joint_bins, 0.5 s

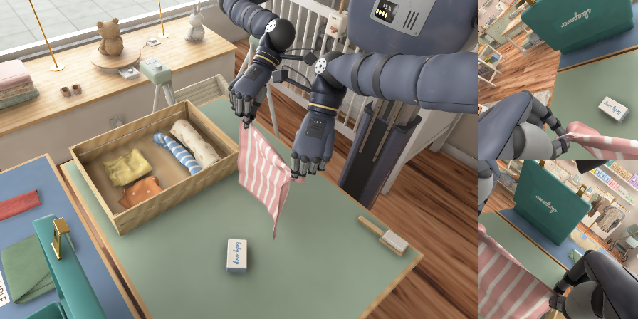R joints 35 52 -64 137 10 -74 70, 433 -128 1072, 19 12 -97, 97 15 21, 0, tips 13 42 125, 16 53 126, 6 45 63, -10 43 56, -22 42 51. L joints 94 16 -117 117 54 -92 138, 451 58 1065, 1 0 -100, -87 -50 -1, 0, tips 16 -40 124, 17 -56 124, 7 -45 63, -10 -43 57, -22 -42 52. Torso joints 880. Base. Camera 870 332 1604, -46 -51 -72, -77 64 3

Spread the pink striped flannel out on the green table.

114 129 122 134 109 127 134 1 128 128 128 128 128 128 128 128 128 128 128 128 128 128 128 118 125 122 136 119 122 142 0 128 128 128 128 128 128 128 128 128 128 128 128 128 128 128 128 128 128 128
